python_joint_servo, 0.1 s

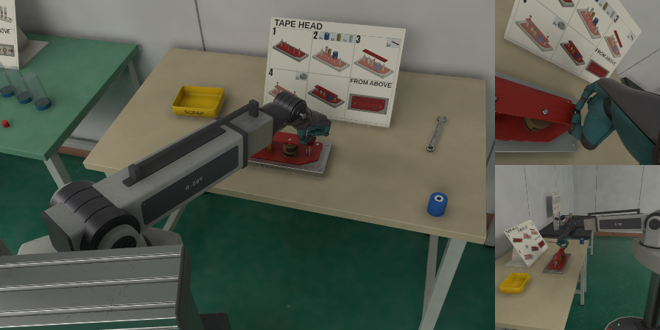R joints 44 81 76 3 -45 -5, 532 -443 84, -1 1 -100, 76 -65 -2, 0, tips 17 36 104, 21 57 103, 7 33 73, -8 29 66, -17 31 60. Torso joints 693. Base. Camera -508 -346 1058, 70 6 -71, -1 -100 -10
arm.servo_j([0.772, 1.413, 0.076, 0.045, -0.785, -0.082])
arm.gripper.move(0.000)
arm.move_thumb(0.017, 0.036, 0.104)
arm.move_index(0.021, 0.057, 0.103)
arm.move_middle(0.007, 0.033, 0.073)
arm.move_ring(-0.008, 0.029, 0.066)
arm.move_little(-0.017, 0.031, 0.060)
torso.move(0.693)
base.move(0.000, 0.000, 0.000)

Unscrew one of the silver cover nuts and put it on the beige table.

arm.servo_j([0.853, 1.416, 0.101, 0.438, -0.924, -0.780])
arm.move_thumb(0.019, 0.046, 0.097)
arm.move_index(0.022, 0.047, 0.097)
arm.move_middle(0.007, 0.032, 0.071)
arm.move_ring(-0.008, 0.029, 0.063)
arm.move_little(-0.016, 0.031, 0.058)
